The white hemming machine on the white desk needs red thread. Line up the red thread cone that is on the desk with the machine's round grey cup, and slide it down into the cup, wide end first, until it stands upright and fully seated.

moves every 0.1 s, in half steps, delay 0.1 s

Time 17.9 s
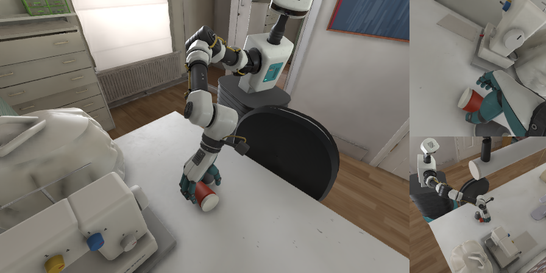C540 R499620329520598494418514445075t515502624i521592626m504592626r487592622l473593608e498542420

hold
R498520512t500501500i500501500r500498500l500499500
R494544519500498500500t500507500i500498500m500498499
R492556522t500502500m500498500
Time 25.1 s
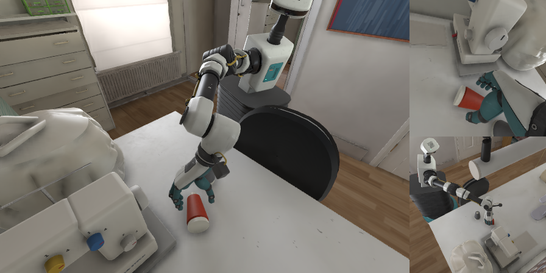C540 R492617317520596481402519495073t514503625i521591626m504591626r488591622l472592608e512552408

R505484510493534478500
R504486511493534478500l500500501
R503488508493534478500
R503490508493536478500
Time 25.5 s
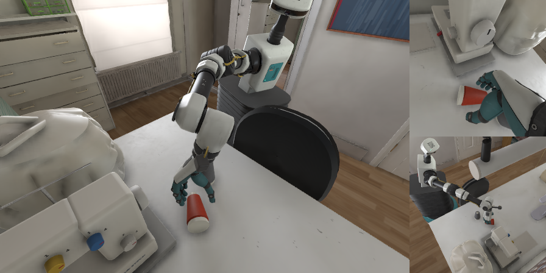C540 R493615318528591471407534516073t514503625i521591626m504591626r488591622l472591608e510552409

R503492508494536479500l500501500
R503490508495536478500l500502499
R503490508495534478500
R505492510495534478500
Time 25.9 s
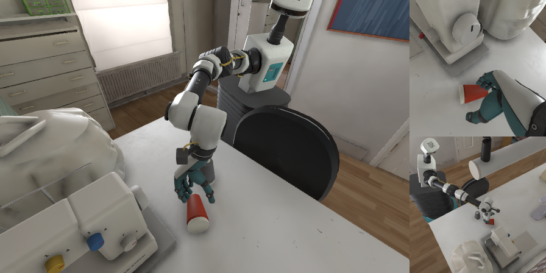C540 R493614318533585460420548536073t514503625i521591626m504591626r488591622l472591608e509553409

R505492510495536478500
R503492508495536478500
R503492508495536478500
R505494507497534479500
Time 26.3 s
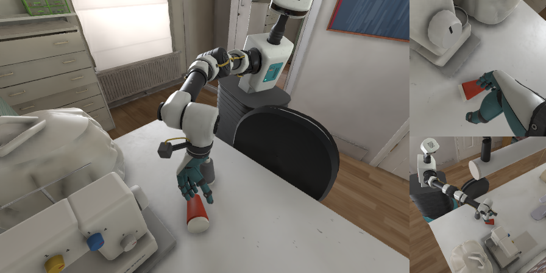C540 R494613318534579449438560551073t514503625i521591626m504591626r488591622l473589609e507554410

R506494508498534477500
R505494507499534476500
R503494508499534476500
R503494508499534476500
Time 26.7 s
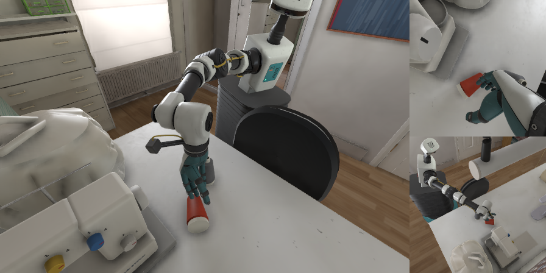C540 R495612318533573440461568562073t514503625i521591626m504591626r488591622l473589609e505555410

R505496510499534476500
R504496511499534476500
R502496510502534476500
R502496510502534476500
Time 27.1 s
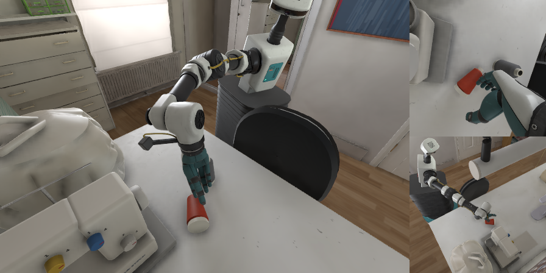C540 R495612318529568433488572568073t514503625i521591626m504591626r488591622l473589609e502556412

R502498510502532476500
R504498511504532474500
R502498510504532474500
R502498510504532474500
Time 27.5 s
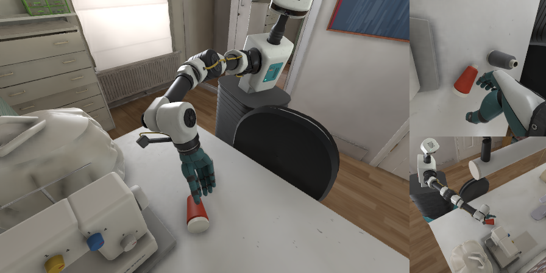C540 R495611319525565428515571569073t514503625i521591626m504591626r488591622l473589609e499557413

R502500510504532474500
R502498510506532474500
R502498510506532474500
R499500510506532474500
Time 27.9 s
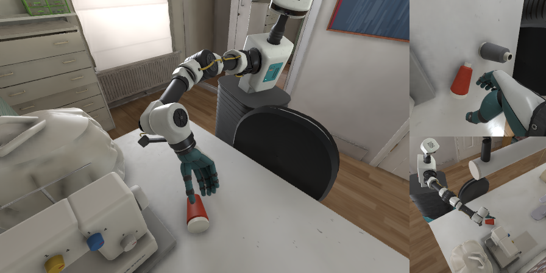C540 R495612320520563425542563565073t514503625i521591626m504591626r488591622l473589609e496558415

R501500508505532473500
R499502510506530471500
R499502510506530471500
R498504509508530472500
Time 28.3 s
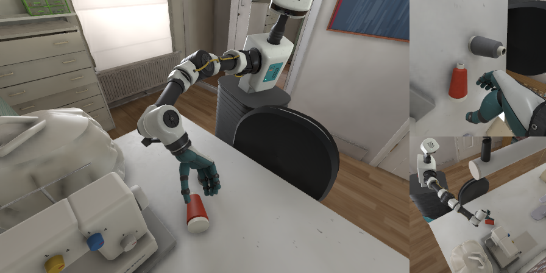C540 R494613320516564424566551556073t514503625i521591626m504591626r488591622l473589609e492559417

R498506509508530472500
R499508510508530472500
R498508512508528472500
R498508512509528471500
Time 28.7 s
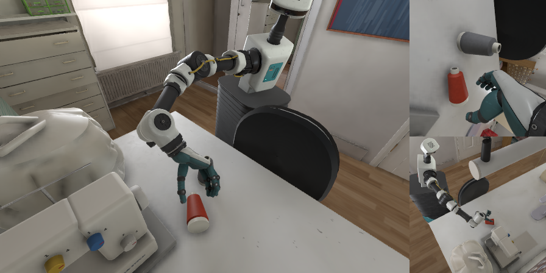C540 R493615321512565425584534543073t514503625i521591626m504591626r488591622l473589609e489561420

R498512512509528471500
R499514510510528469500
R498512512511526472500
R498510512509522477500
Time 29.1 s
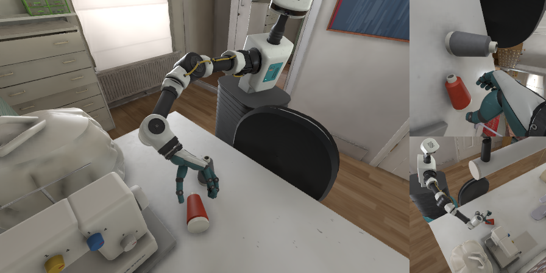C540 R493618322511567427595514528073t514503625i521591626m504591626r488591622l473589609e485563423

R499506510507518482500
R502502507503510490500
R502498507
hold
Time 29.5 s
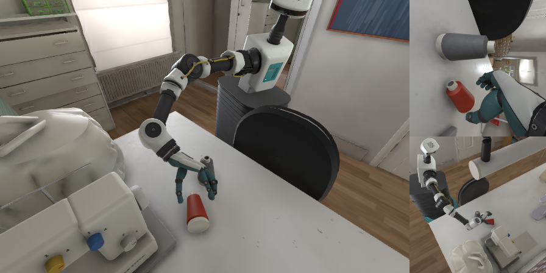C540 R492620323511570429599500516073t514503625i521591626m504591626r488591622l473589609e482565425

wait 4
R503494505
hold
hold
R502496507
hold
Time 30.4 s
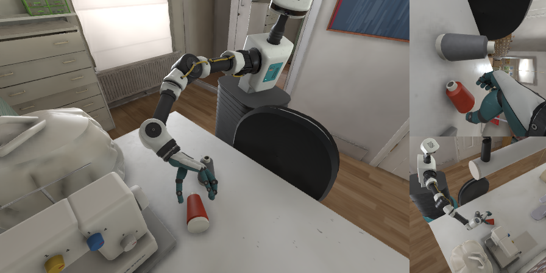C540 R492620323512570429599500516073t514503625i521591626m504591626r488591622l473589609e482565425

hold
R501522508500498500500t501504500i500496500m500495500r500496500l499497500
R499546510498494499500l499497500
R497558510t501504500m500495500r500496500l499498500
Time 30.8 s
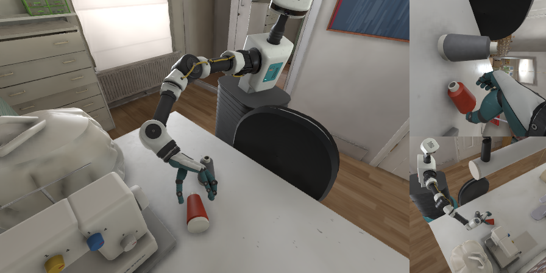C540 R492623324512570429599500517069t515504625i521589626m504588626r488589622l473586610e482565425

R499548507t500504500i500496500m500495500r500495500l499502499
R499534507499500502500t500504500i500496500m500495500l499503498
R502520507t500504500i500496500m500495500r500495500l499506498
R500506506t500504500i500496500m500495500r500495500l499508498
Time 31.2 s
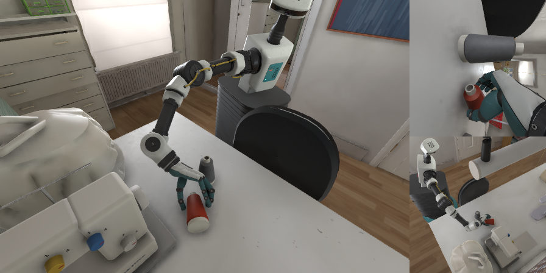C540 R492633324514569429598500519059t515509625i521584626m504582626r488584622l473583611e484569422

Rt500504500i500495500m500494500r500495500
Rt500504500i500495500m500494500r500495500
R503494505t500504500i500495500m500494500r500495500
Rt500504500i500495500m500499500r500495500
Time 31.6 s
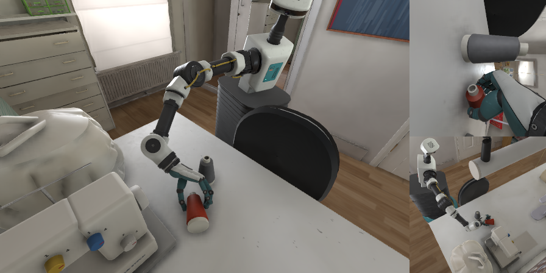C540 R491634324514569429598500519049t515513625i521578626m504576626r488578622l472590609e485569422

Rt500499500i500494500r500494500
Ri500494500m500500499r500494500
Rt500499500i500494500r500494500
Ri500494500r500500499
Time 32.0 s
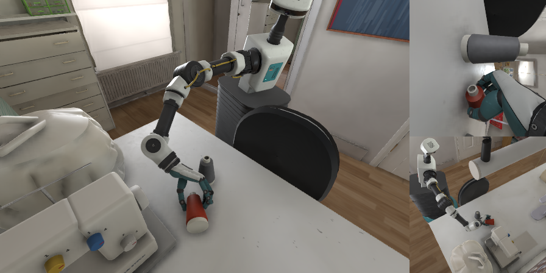C540 R492634324514569429598500519046t515513625i521571626m504575625r488571622l472590609e485569422

Ri500494500
Rt500506499i500497499m500499500r500498499
Rt501519497i499491497m500496499r500499500
Rt502531493i499486495m500493498r500498500l501499500
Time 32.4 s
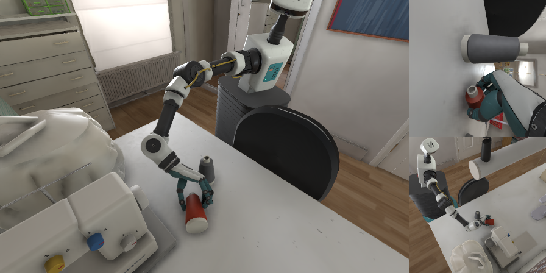C540 R492634324514569429598500519044t515512624i521569626m504575625r488570621l472590609e485569422

Rt502532493i499483495m500492498r500496499
Rt502532492i499480494m500491498l500499500
Rl500498501
hold
